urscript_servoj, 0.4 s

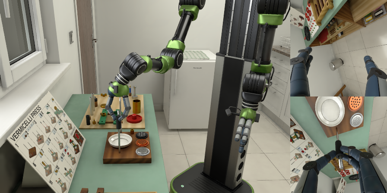R joints -17 33 71 -29 -74 -103, 731 -56 206, 24 25 -94, -62 79 5, 9, tips 0 -14 145, 12 12 146, -12 13 146. L joints 20 -10 120 0 -104 0, 473 365 168, 67 24 -70, -66 -24 -71, 126, tips 0 75 145, 12 -74 147, -12 -74 147. Torso joints 728. Base. Camera 1292 731 683, -62 -69 -37, -74 67 1
servoj([-0.2888, 0.5725, 1.2389, -0.5076, -1.2938, -1.8039]) # right
rq_move(237) # right
set_thumb([0.000, -0.014, 0.145]) # right
set_index([0.012, 0.012, 0.146]) # right
set_middle([-0.012, 0.013, 0.146]) # right
servoj([0.3529, -0.1759, 2.0946, -0.0012, -1.8214, -0.0078]) # left
rq_move(0) # left
set_thumb([0.000, 0.075, 0.145]) # left
set_index([0.012, -0.074, 0.147]) # left
set_middle([-0.012, -0.074, 0.147]) # left
set_torso([0.728])
set_base([0.000, 0.000, 0.0000])

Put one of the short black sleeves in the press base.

servoj([-0.2706, 0.4718, 1.1311, -0.5340, -0.9897, -1.6166]) # right
rq_move(255) # right
set_thumb([0.000, -0.007, 0.142]) # right
set_index([0.012, 0.006, 0.143]) # right
set_middle([-0.012, 0.006, 0.143]) # right
servoj([0.3521, -0.1743, 2.0924, -0.0012, -1.8212, -0.0068]) # left
set_base([0.000, 0.000, 0.0002])
